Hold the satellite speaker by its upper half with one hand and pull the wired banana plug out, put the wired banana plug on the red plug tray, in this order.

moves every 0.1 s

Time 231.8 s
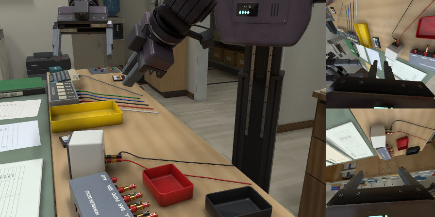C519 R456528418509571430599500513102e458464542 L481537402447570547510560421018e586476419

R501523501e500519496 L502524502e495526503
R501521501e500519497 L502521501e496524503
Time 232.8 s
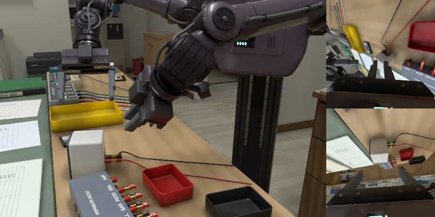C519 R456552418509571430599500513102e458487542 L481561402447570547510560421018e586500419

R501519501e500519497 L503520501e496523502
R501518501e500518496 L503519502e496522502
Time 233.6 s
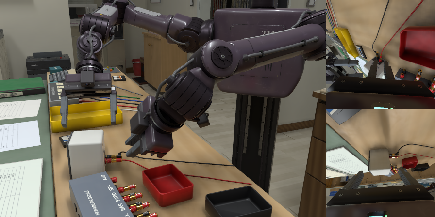C519 R456566418509571430599500513102e458503542 L481575402447570547510560421018e586515419

hold
hold
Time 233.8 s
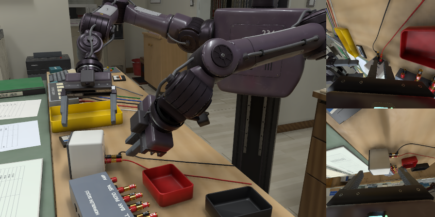C519 R456566418509571430599500513102e458502542 L481575402447570547510560421018e586515419

hold
R500506494 L498504503
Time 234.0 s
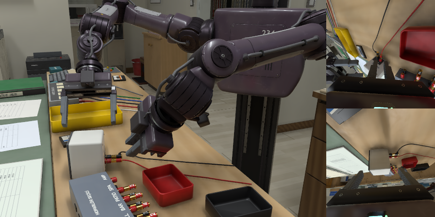C519 R456566418509571430599500513102e458502542 L481575402447570547510560421018e586515419

R501513486 L494508505
R502518482 L492511506
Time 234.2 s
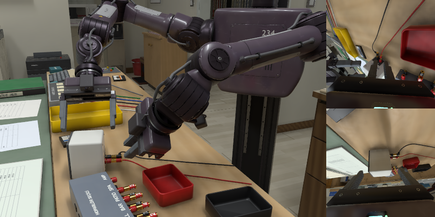C519 R456569415509571430599500513102e458500537 L479577403447570547510560421018e584516420

R502519481 L492512507
R502516484 L494510507
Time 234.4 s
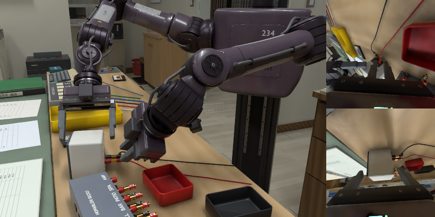C519 R456574410509571430599500513102e457499531 L477580404447570547510561421018e581519422

R502510489 L496506506
R502504495
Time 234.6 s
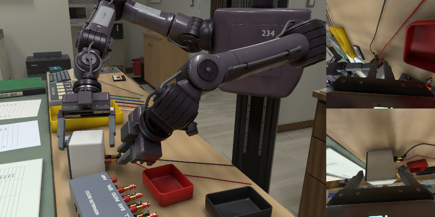C519 R456577408509571430599500513102e457499527 L476581405447570547510560421018e580520423

hold
hold
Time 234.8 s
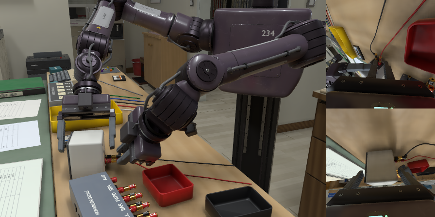C519 R456577407509571430599500513102e457499527 L476581406447570547510560421018e580520423

R501499501500500500460
R501499501500500500460
R501499501500500500460
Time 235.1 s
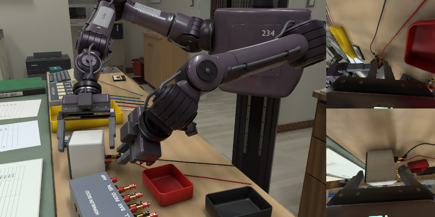C519 R456577407509571430599500513102e457499527 L476581406447570547510560421018e580520423

hold
R501499501500500500469
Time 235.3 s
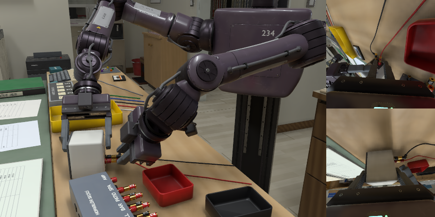C519 R456577407509571430599500513077e457499527 L476581406447570547510560421018e580520423

hold
R501499500
hold
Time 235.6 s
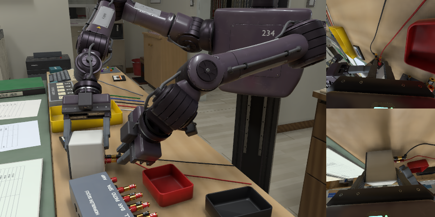C519 R456577407509571430599500513075e457499527 L476581406447570547510560421018e580520423

hold
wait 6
L499504505
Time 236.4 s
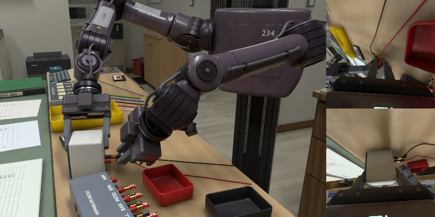C519 R456577407509571430599500513075e457499527 L476581406447570547510560421018e580520423

L497508508
L496508509
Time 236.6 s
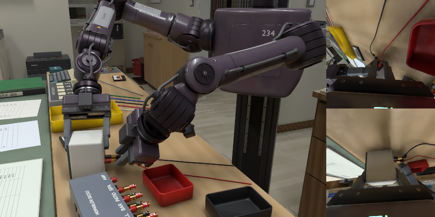C519 R456577407509571430599500513075e457499527 L474583407447570547510560421018e579521424

L497506506499499500500
L499504505
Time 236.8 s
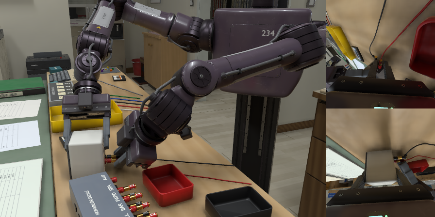C519 R456577407510571430599500513075e457499527 L473585408447571546511560421018e578522425

L500502504
L501501502
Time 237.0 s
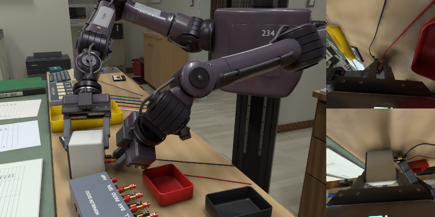C519 R456577407509571430599500513075e457499527 L473586409447571546511560421018e577523425

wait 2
L503499501500500500482
hold
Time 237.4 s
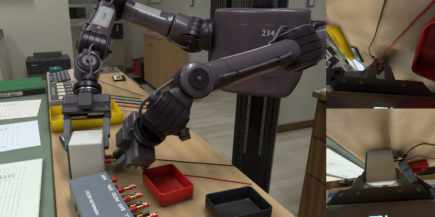C519 R456577407509571430599500513075e457499527 L473586409447571546511560421018e577523425

hold
hold
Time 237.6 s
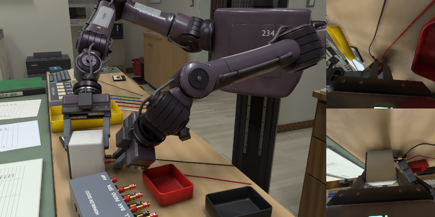C519 R456577407509571430599500513075e457499527 L473586409447571546511560421009e577523425

hold
L502499501
hold
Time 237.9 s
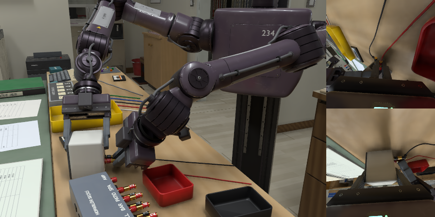C519 R456577407509571430599500513075e457499527 L473586409447571546511560421008e577523425

L504499501
L506499502
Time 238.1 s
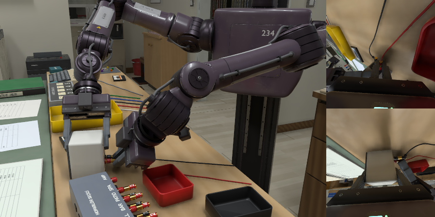C519 R456577407509571430599500513075e457499527 L473586409446571546511560420008e578523425

L509499502
L512499502
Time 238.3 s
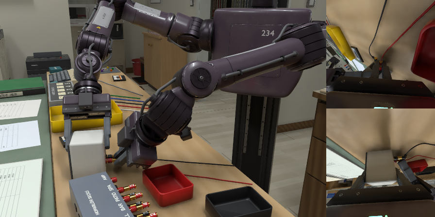C519 R457577407511571430599499514075e457499527 L474586409446571546511560420008e579522423

R499499501 L514500502
R497499501500502502500 L515500503
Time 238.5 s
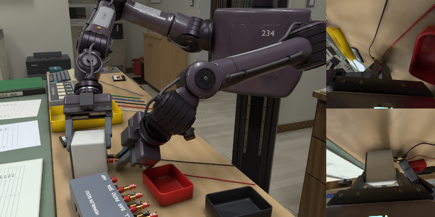C519 R458577407511571430599499514075e457499527 L476586409446571546511560420008e582521421

L516500503
L514499502
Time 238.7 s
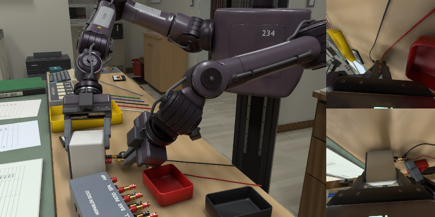C519 R457577407509571430599500513075e457499527 L479586410446571546511560421008e585520419

L512498503
L510499503
